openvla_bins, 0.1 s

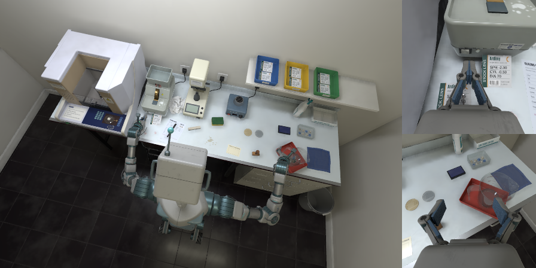R 583 125 1378, 49 -35 80, 79 57 -24, 96. L -436 -133 1596, 17 -59 79, 97 22 -4, 0. Base. Camera 1496, 5 -39 -92

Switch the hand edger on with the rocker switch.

128 128 128 128 128 128 255 128 124 131 128 128 128 0 128 128 128
